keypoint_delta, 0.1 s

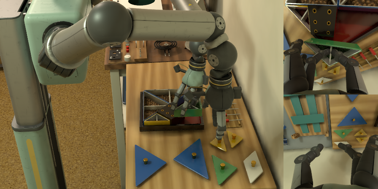R 180 782 1004, 0 100 0, -3 0 100, 40, tips 0 -30 145, 23 100 131, 0 28 146, -23 100 131. L 143 945 1360, -12 99 -11, 70 16 69, 0, tips 0 9 144, 23 -79 145, 0 -7 146, -23 -77 145. Camera 1036, -2 55 84, 100 4 0

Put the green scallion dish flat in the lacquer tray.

R500500501500500505500500496t500500500i500504496m500500500r500504496 L500503501504500502497499495t500486493i500500500m500521489r500500500
